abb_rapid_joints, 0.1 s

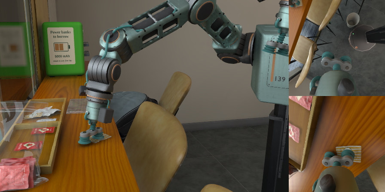R joints 119 1 -36 72 -35 -28 -78, 683 -424 1, 27 -8 -96, -96 6 -27, 0. L joints 144 9 69 99 50 -46 73, 445 -36 231, 6 -24 -97, -85 50 -17, 40. Torso joints 707. Camera 1205 81 309, -81 -52 -25, -54 84 0
T_ROB_R: MoveAbsJ [118.7,0.7,-36.3,72.3,-35.2,-27.7,-78.0], vmax, fine, tool0;
T_ROB_R: g_MoveTo 0.0;
T_ROB_L: MoveAbsJ [144.5,9.3,69.1,99.3,49.5,-46.2,73.2], vmax, fine, tool0;
T_ROB_L: g_MoveTo 40.0;
Set_torso [707.1];

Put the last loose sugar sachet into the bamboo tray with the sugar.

T_ROB_R: MoveAbsJ [118.7,0.6,-36.4,72.8,-35.0,-26.8,-78.1], vmax, fine, tool0;
T_ROB_L: MoveAbsJ [144.5,9.2,69.1,99.2,49.5,-46.3,73.2], vmax, fine, tool0;
